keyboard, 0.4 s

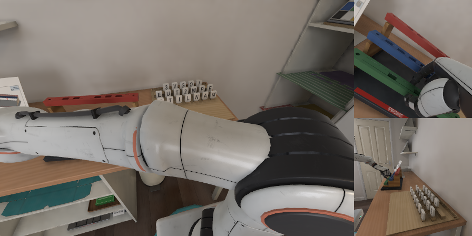R -323 420 340, -3 99 15, -8 -16 98, 0, tips 31 69 173, 32 117 180, 9 62 105, -14 57 94, -30 56 85. Base. Camera 498, 0 66 75, 100 0 0

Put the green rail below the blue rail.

> f10
